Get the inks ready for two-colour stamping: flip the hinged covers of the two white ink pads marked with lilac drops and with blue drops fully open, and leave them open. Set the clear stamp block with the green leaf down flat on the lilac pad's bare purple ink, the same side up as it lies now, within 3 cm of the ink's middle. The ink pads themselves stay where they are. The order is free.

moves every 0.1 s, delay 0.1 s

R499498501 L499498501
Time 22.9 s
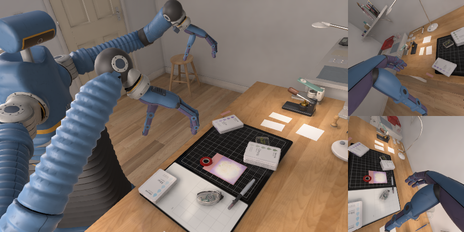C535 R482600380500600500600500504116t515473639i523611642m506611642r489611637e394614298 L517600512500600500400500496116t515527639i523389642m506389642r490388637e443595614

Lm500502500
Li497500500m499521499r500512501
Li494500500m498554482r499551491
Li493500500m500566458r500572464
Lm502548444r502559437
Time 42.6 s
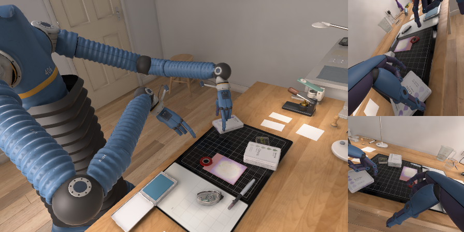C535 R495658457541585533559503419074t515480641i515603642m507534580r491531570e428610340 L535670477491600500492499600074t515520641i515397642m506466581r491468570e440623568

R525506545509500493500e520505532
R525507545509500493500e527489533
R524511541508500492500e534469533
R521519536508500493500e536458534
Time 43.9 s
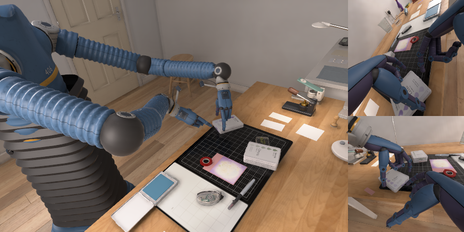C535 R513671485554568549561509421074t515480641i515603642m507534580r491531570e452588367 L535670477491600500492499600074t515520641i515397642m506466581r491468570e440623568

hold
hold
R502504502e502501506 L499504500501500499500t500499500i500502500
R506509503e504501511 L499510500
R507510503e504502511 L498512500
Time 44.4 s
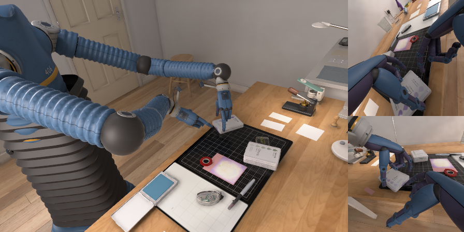C535 R514672485554568549561509421074t515480641i515603642m507534580r491531570e452588367 L535671477491600501492498600073t515519641i515398642m506466581r491468570e440623568

R505508502e502503507 L499510501
R503505502e502502507 L499505501
R501501502 L499501500
hold
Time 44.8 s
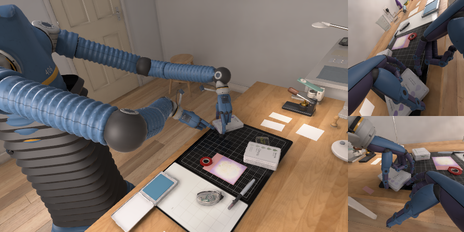C535 R517676486554568549561509421074t515480641i515603642m507534580r491531570e453588370 L535675477491600501492498600072t515519641i515399642m506466581r491468570e440625568

hold
hold
R500498500 Lt500496500i500504500
R501499500 L499498501t500494500i500505500
Lt500495500i500505500
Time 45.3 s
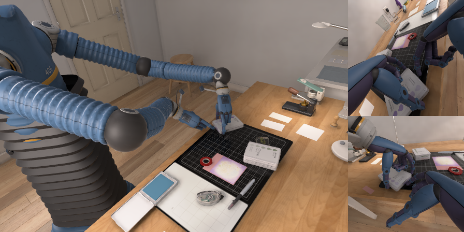C535 R517676486554568549561509421074t515480641i515603642m507534580r491531570e453588371 L535676477491600501492498600066t515515641i515402642m506466581r491468570e440625567

R501498501 Lt500497503i501505500
Lt500497503i501502500
Lt500494500i500504500m500500497r500500498
R500499501 Lm500500496r500500496
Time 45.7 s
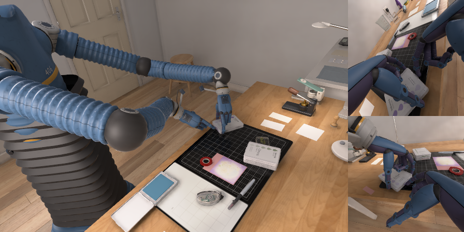C535 R517676486554568549561509421074t515480641i515603642m507534580r491531570e453588371 L535676477491600501492498600065t515514643i515404642m506466580r491468570e440625568

R501499501 Lt500496499m500500496
R501498501 Lm500500496r500499497
R501498501 Lr500499497
R501499501i501500501 L499496500499500500500m500500497
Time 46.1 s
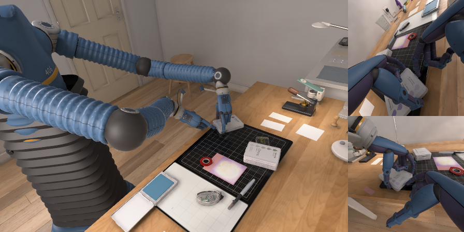C535 R518676486555568549561509421074t515480641i514603642m507534580r491531570e454588371 L535676477492600501492498600063t515513641i515404642m506465575r491468566e439625568

L499494500
R500499500500500500500 L499490501498500500500t501495501i500505501
L500487502497500499500
L500490502
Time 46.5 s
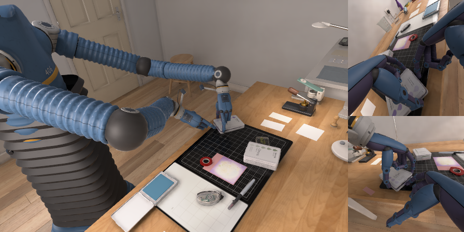C535 R519676486555568549560508421074t515480641i515602643m507534580r491531570e454588371 L536673477492600498492501600063t515512641i514404642m506466573r491467564e439625569

R499499501
Ri500501499
Ri500501499
L498498500
Ri499501500
R498498500t500501500i499498500 L499497500
R495497499t500504500i499494500 L501489501498500499500
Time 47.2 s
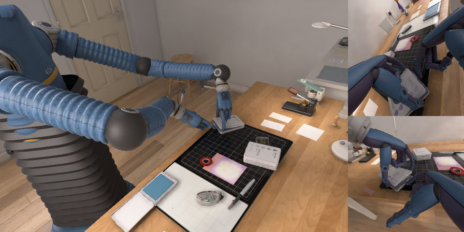C535 R518676487555568549560509421074t515480641i515603642m507534580r491531570e454589371 L536672477492600498492502600063t515512641i514404642m506466573r491467564e439625569

R491494497t500507500i500490500 L503480503496499498500e502494504
R493485493497498501500t500507502i500489500 L506475505495498497500
R497475489494495503500t500510500i500489500 L509472506494498496500
R504465483490491504500t500509500i500495500 L513473507494497497500
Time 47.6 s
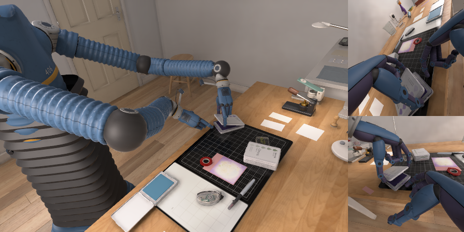C535 R516673484553570548562507422061t515487643i515591642m507534580r491531570e453583368 L538665478495600492490508599062t515512641i514404642m506466573r491467564e439623572

R512462477488489506500t500508499i500495500 L517474508494495497500
R525469472487489506500t500502503 L520476509494494497500
R535480470486489506500t500499500i500496500m500500497r500500498 L522478510495494496500
R542489470486489506500t500497497i500499500m500500501r500500501e500468496 L525482511496493496500
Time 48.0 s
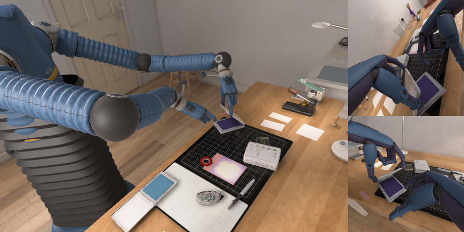C535 R521661475542580544571501430051t515494644i515585642m507534580r491531570e452570361 L545655480499599484485516598062t515512641i514404642m506466573r491467564e440621573

R544493471487488506500t500500497m500500501r500500501 L528486511497493497500
R545497472487488506500 L529490512498492498500
R545498473486489506500 L529493511499492498500
R544499474486489506500t500503500 L528499510500492497500e509486486
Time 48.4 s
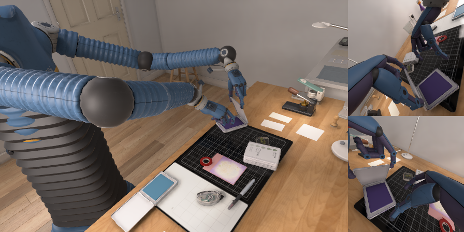C535 R540660461525592531584496445050t515494642i515584642m507534580r491531571e452557361 L559650485505598480474521594062t515512641i514404642m506466573r491467564e444617569

R544501475486489506500t500499500 L528502510501492497500
R544501475487489505500t500503501i500496500m500500498r500500498 L526506510502491497500
R543504474487489505500t500502500i500501500m499500500r500500499 L523511508504491496500
R541506475487489505500t500502500i500499500m499500500 L521514507506492494500
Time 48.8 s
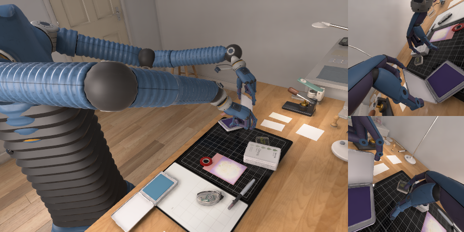C535 R558662448513598516592495461047t515496642i515582642m507534579r491532570e455553369 L571652488511598482464521591062t515512641i514405642m506466573r491467564e447612565

R536507478488490504500t500501500i500502500m500500501r500500501 L518514506506493494500
R526509483490492503500e507520520 L513516504506494495500
R517509487493495502500e505525513 L509514502506495496500
R509507492496497501500e504521510 L506511502505497497500
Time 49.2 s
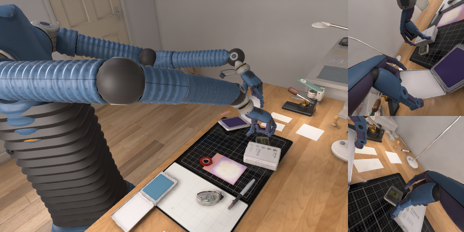C535 R571665439505600503596496473047t515498642i515584642m506534580r491531570e458556375 L579658491518598491457517589062t515512641i514405642m506466573r491467564e448611562

R504502497498498500500e502514507 L504508502503498499500
Re502507507 L502502502t500498502i501503500
R498499500 Lt500498503i501502500
Lt500502500i501499500m500500508r500501507
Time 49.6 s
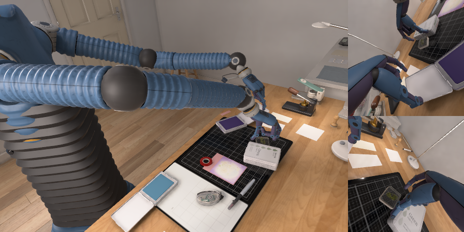C535 R574668437503600499597497476047t515498642i515584642m506534580r491532570e458560376 L582662492520598496454513588058t515510644i515409643m506466573r491467564e448611559

Lt500502496i500498499
Lt500500497
Lt500498498
Lt500498500
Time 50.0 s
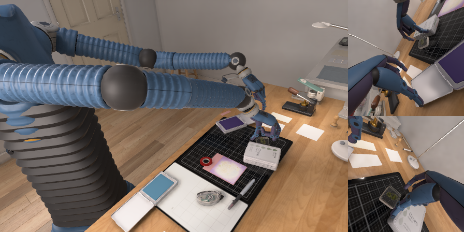C535 R574668437504600499597496476047t515498642i515584642m506534580r491532570e458560376 L582662492521598496454513588060t515511641i515408642m506466580r491468571e448611559

R499500502 L498496501t500502502i500498500
R500507507500498500500 L498489501t500506500i500494501
R500514511500496500500 L499479502t500510499i500491501
R500516511 L500467507t500510498i500492500
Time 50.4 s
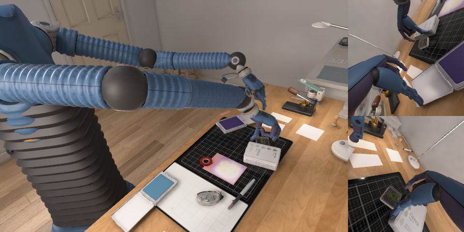C535 R574669438503600500597497477047t515498642i515584642m506534580r491532570e459561377 L582661492521598496454513588061t515511643i515405642m506466581r491468571e448610560

R500514508 L501460513501499500500t500506499
R499510505 L502459521
R499504502 L502465522
L501479515
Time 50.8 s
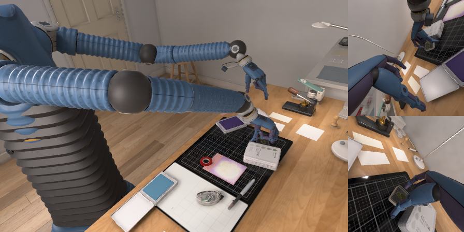C535 R575676441503600500598497480047t515498642i515584642m506534580r491532570e460566380 L583646496521598497454512588074t515520641i515397642m506466581r491468571e450605564

R499499501 L499493505500500501500
hold
R499499500 L499498500
hold
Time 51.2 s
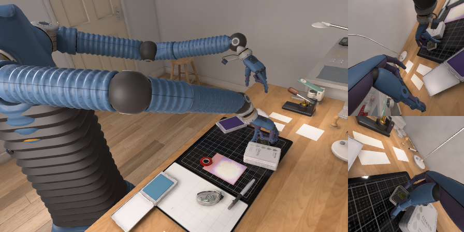C535 R575677441503600500598497480047t515498642i515584642m506534580r491532570e460567381 L583642500520598497454512588075t515521641i515397642m506466581r491468571e450602566

Rt500501500
hold
R498498500 L498497500
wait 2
Rt500501500i500499500 L501486512
Rt500504501i500496500 L503475522
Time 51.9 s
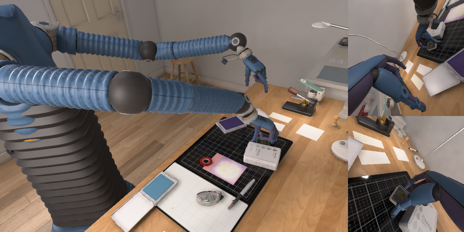C535 R574677441503600500598497480046t515499642i515584642m506534580r491532570e460567381 L583641500520598497454512588075t515521641i515397642m506466581r491468571e450602567

Rt500508501i500492500 L503474523501499500500
Rt500511501i500490500 L500483515
Rt499512501i500490500 L499490508
Rt499503501i500496500 L499495503e503494496
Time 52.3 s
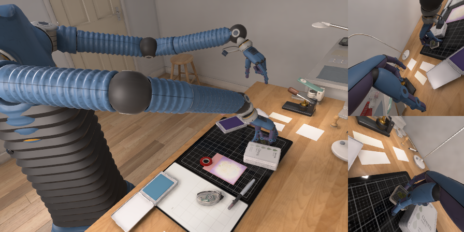C535 R574677441503600500598497480037t516505643i515577642m506535580r491532570e460566381 L585633508520598498453511588075t515521641i515397642m506466581r491468571e451598569

R499499500t499511502i501486497m500499497r500500497
Rt500520503i502477494m500500496r500500496
Rt500524502i502477493m500500496
R499498500t500526502i502476493m500500496r500501496
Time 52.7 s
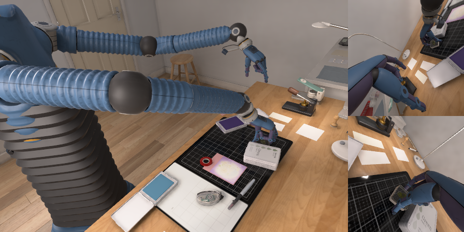C535 R574677441503600500598497480034t515506644i515575642m506535578r491532568e460566381 L585633508520598499453511587075t515521641i515397642m506466581r491468571e451597570

R499493500m500500496
R499487500t501525502m501500496r500501496
R498477501m501500496r500501497
R495472504
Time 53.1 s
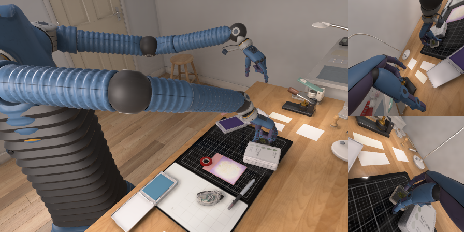C535 R574674441503600500598497480033t515507645i514575642m507535573r491533563e459564379 L585633508520598498453511587075t515521641i515397642m506466581r491468571e451597570

R489473513499496500500m500500496r500501497 L498497501
R483479524499491500500
R476485535500486500500m500500496r500501497
R469491543500484500500
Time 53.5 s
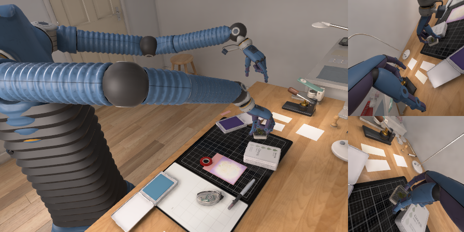C535 R571665446504600499599496486033t515508645i514575642m507536570r491534559e459558378 L585632508520598498453511587075t515521641i515397642m506466581r491468571e451597570

R467496547500483501500m500501497r500502499e503497511
R467499547500483501500e503498513
R468504544501483500500e504502514
R471507539501485500500e504506514
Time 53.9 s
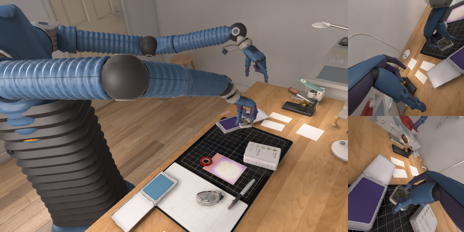C535 R559664465504600500599497510034t515508645i514575642m507537567r491536558e459555379 L585632508520598498453511587075t515521641i515397642m506466581r491468571e451597570

R478511530500488501500e504510515
R485512520500491501500
R491508510501495500500
R495504504
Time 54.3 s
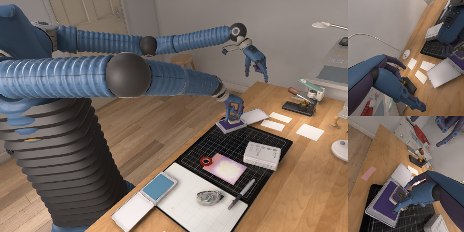C535 R549669479503600500596497529034t515508645i514575642m507537566r491536558e460557384 L585632509520598498453511587075t515521641i515397642m506466581r491468571e451597570

R498500501
hold
R499498500500499500500
hold
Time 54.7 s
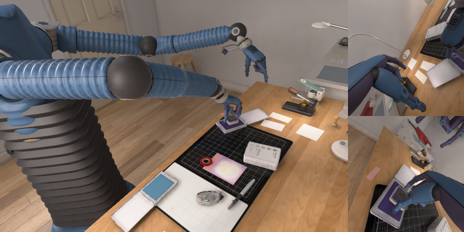C535 R549670480503600501596496529034t515508645i514575642m507537566r491536558e461558384 L585632509520598498453511587075t515521641i515397642m506466581r491468571e451597570

R499498500500500500500
R497500500
R494504501
R494506501
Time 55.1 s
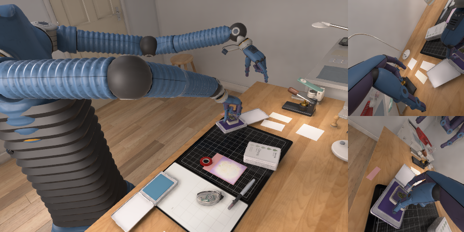C535 R549670480503600501595497530034t515508645i514575642m507537566r491536558e461558384 L585632509520598498453511587075t515521641i515397642m506466581r491468571e451597570

R497505500
R499503500
R499502500t502523501i502476494
hold
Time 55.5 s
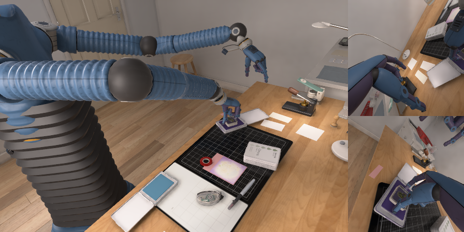C535 R548673480503600501595497530034t515508645i514575642m507537566r491536558e461560384 L585632508520598498453511587075t515521641i515397642m506466581r491468571e451597570

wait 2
Rt501517502i502481496
R498498500t500506501i500493499
Rt500499500i500501500
hold
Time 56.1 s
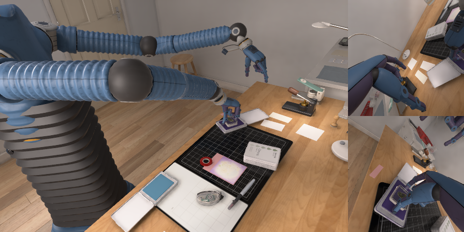C535 R547673480503600501595497530036t515507644i514577643m507537566r491536558e461560384 L585632508520598498453511587075t515521641i515397642m506466581r491468571e451597570

Rt500499500
Rt500499500i500500499
R499496499t500497500i500502500
R499494499t500493499i500507500m500499504r500498503
R499491500t500489498i500510500m500499507r500496507
